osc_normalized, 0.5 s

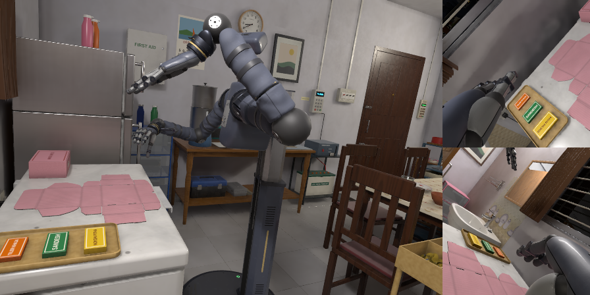R 459 -35 1004, 15 62 -77, 18 74 64, 96, tips 15 -12 123, 21 106 124, 4 106 125, -13 107 122, -28 104 102. L 341 442 1243, -1 -1 -100, -100 1 1, 28, tips 56 -104 74, 26 -141 101, 4 -154 102, -17 -145 97, -39 -120 89. Base. Camera 313 1218 1281, -15 -97 -19, -99 13 10

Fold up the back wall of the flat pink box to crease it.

[0.000, 0.000, 0.000, 0.000, 0.000, 0.000, -1.00, 0.000, 0.000, 0.000, 0.000, 0.000, 0.000, 0.000, 0.000, 0.000, 0.000, 0.000, 0.000, 0.000, 0.000, 0.000, 0.063, 0.168, -0.224, -0.080, 0.036, -0.070, 0.41, -0.029, -0.005, -0.001, 0.000, 0.000, 0.000, 0.000, 0.000, 0.000, 0.000, 0.000, 0.000, 0.000, 0.000, 0.000, 0.000, 0.000, 0.000]
